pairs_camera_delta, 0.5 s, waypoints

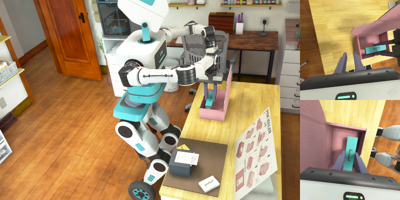R 354 -9 1682, 11 81 57, -94 -11 33, 37. L 412 -166 1777, 24 93 26, -39 34 -85, 26. Base. Camera 1846, -11 -81 -57

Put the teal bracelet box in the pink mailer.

R: position x=+6 y=+46 z=+32 grip=+15 | L: position x=-1 y=+1 z=-1 | base forward=+0 left=+0 turn_left=+0.0
